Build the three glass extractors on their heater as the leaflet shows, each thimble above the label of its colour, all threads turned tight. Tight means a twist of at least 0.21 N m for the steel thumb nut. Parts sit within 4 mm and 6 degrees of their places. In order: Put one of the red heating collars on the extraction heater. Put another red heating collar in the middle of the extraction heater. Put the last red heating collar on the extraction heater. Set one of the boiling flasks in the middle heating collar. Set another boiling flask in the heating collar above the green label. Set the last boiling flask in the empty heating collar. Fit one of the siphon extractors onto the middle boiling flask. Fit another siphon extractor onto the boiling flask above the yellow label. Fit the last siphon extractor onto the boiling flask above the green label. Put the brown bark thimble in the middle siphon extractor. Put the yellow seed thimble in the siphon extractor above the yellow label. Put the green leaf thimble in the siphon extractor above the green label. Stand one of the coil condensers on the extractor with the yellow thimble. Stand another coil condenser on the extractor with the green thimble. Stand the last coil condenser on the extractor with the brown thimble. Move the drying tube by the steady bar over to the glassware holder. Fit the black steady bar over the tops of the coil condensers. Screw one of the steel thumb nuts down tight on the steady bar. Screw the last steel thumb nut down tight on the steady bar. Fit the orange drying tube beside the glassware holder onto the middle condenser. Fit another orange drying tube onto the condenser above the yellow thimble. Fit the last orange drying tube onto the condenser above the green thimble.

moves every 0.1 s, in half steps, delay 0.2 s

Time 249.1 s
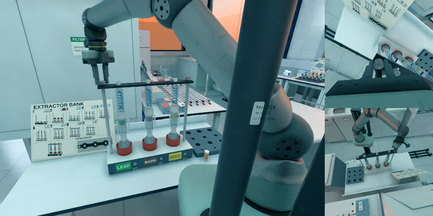C521 R439539413500600500570500572029e509479355

R499500499500614500500
R499500499500614500500
R499500499500614500500
R497500497500614500500
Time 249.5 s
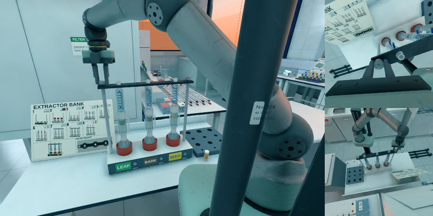C521 R439539414500600500600500492027e505481352

R497500497500614500500e482514482
R496500499500614500500
R496498499500614500500
R496498499500614500500
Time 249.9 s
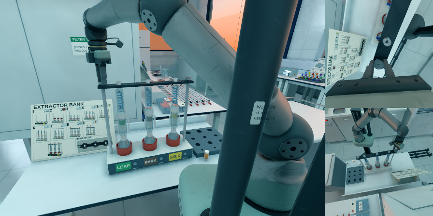C521 R440539413500600500557500418027e502483348

R496498499500614500500
R494498500500614500500e482518487
R496498501500606500500
R496498501501566501500
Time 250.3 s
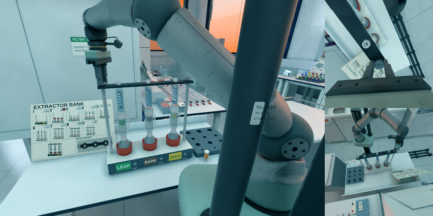C521 R440539413500600500474500404027e499486346

R496498501501524501500
hold
hold
R500500500500500500500
